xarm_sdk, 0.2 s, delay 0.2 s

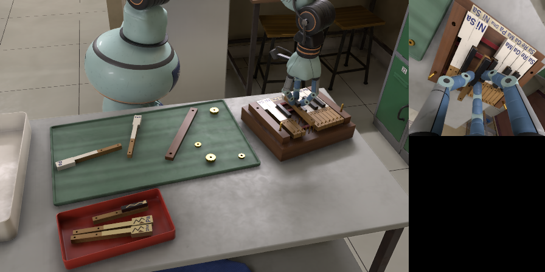R 425 -348 118, -3 4 -100, 88 47 -1, 15, tips 0 -13 148, 14 9 147, -13 9 147. Base. Camera 192 -1398 818, -2 78 -63, 100 4 1
arm.set_servo_cartesian([425.4, -347.8, 117.8, -179.3, -2.9, 118.1])
arm.set_gripper_position(87)
arm.move_thumb(0.0, -13.3, 147.6)
arm.move_index(13.6, 8.9, 147.2)
arm.move_middle(-13.4, 9.2, 147.4)
base.move(0.0, 0.0, 0.0)

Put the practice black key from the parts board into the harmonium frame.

arm.set_servo_cartesian([426.5, -348.6, 104.0, -179.3, -2.9, 118.1])
arm.set_gripper_position(0)
arm.move_thumb(0.0, 1.2, 140.5)
arm.move_index(7.2, -2.3, 141.9)
arm.move_middle(-7.8, -0.6, 142.9)
base.move(0.0, 0.2, 0.0)
